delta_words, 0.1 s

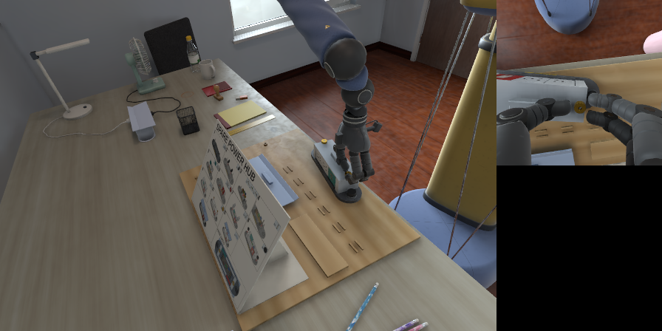R 223 625 643, 0 100 -6, 24 -6 -97, 24, tips 0 -24 158, 15 23 160, -15 22 160. Camera 707, -9 65 76, 99 13 0

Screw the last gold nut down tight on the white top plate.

R left 1 away 2 ccw 25 open 1t500500500i500500500m500500500
